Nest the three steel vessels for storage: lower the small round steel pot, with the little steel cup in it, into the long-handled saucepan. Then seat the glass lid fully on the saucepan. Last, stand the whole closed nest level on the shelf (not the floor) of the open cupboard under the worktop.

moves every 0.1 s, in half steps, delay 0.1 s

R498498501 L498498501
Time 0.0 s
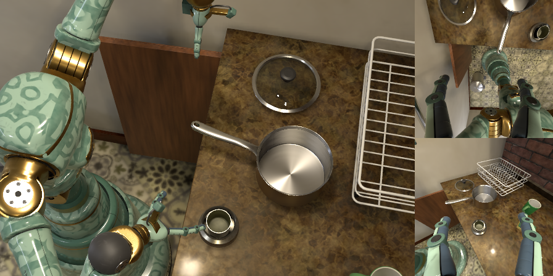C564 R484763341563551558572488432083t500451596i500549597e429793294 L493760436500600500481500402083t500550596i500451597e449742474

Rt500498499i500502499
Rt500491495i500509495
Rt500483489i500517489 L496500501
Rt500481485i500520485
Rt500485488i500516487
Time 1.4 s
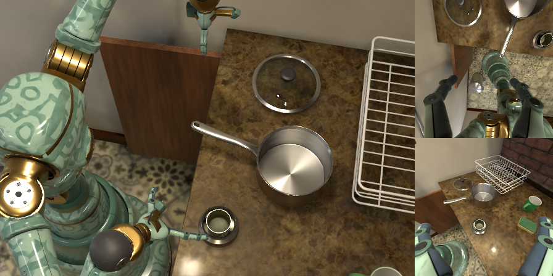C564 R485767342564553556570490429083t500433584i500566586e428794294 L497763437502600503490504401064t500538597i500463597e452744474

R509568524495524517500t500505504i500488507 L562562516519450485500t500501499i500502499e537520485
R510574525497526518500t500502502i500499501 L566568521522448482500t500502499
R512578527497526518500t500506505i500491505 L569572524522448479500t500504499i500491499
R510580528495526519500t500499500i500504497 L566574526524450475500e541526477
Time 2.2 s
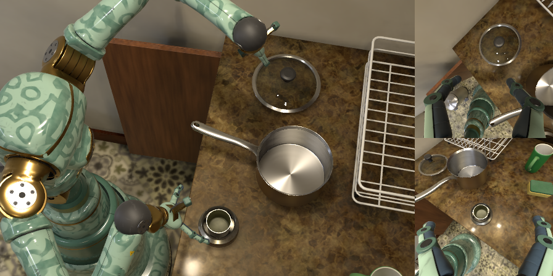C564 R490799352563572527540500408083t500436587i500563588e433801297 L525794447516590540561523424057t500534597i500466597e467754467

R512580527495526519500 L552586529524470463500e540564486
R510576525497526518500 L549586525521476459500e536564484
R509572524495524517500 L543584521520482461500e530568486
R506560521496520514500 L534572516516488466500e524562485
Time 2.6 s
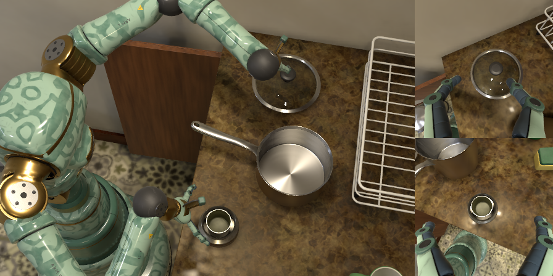C564 R493817358556582512520501402083t500436587i500563587e440808303 L537813453527575560582514445057t500534597i500466597e476768465

R505548516499518511500 L526558513513494471500e517548486
R503532510499512508500 L515540509509496480500e511534488
R502518506498506504500 L507524505505498488500e510526490
R500508503 L503510503
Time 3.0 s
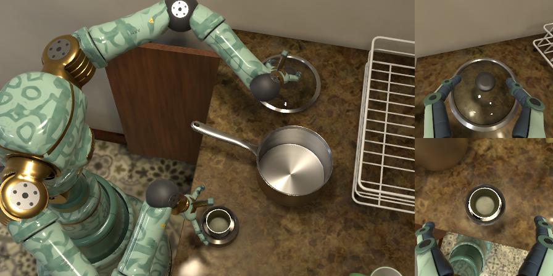C564 R495828361549587504507500400083t500436587i500563587e444813308 L544826456537562569587502451057t500534597i500466597e480778463

hold
hold
L496498498
hold
L497498500
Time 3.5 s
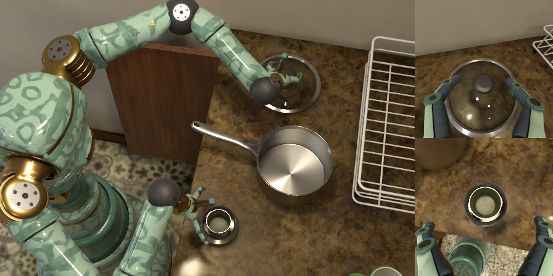C564 R495830362549587503506500400083t500436587i500563587e445813309 L545827457539560570587500451057t500534597i500466597e480780463

R497498500
R494496499 L496496501
hold
R497498500
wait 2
R500506500 L497504500
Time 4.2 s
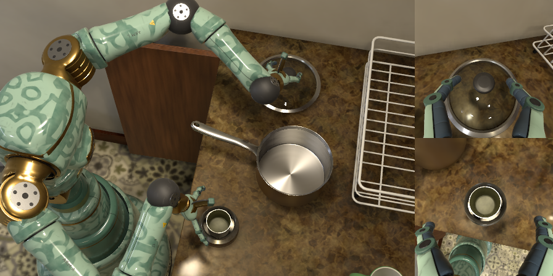C564 R495829361549587503506500400083t500436587i500563587e444813309 L545827457539560570587500451057t500534597i500466597e480780463

R503514500501502502500 L498510501
R507524499 L499520506
R513532500 L502530509499500498500
R514538499 L504534507
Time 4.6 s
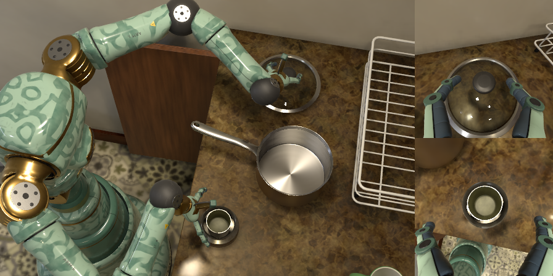C564 R496832361548588503505500400083t500436587i500563587e444815309 L545829457539560570587500451057t500534597i500466597e480781463

R514540499 L502532506502498499500
R513538500 L501522504
R513536500 L498514504
R510526500 L497506503
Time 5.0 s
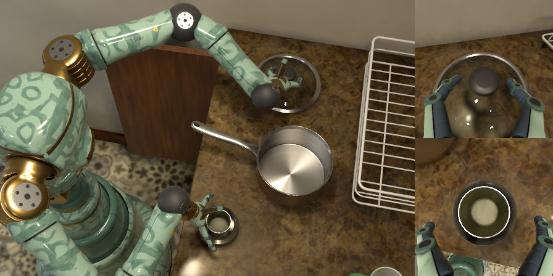C564 R499840361548588503505500400083t500436587i500563587e443819310 L546836459538560570588500452057t500534597i500466597e481785461

R504516499
R500508500500502500500
hold
hold
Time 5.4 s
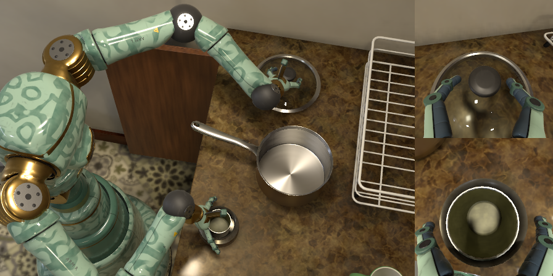C564 R501846361548588503505500400083t500436587i500563587e443820311 L546838459538560570588500452057t500534597i500466597e481786461

Rt500505504i500495504 Lt500494500i500506500
hold
Rt500505504
Rt500505503i500495503 Li500505500
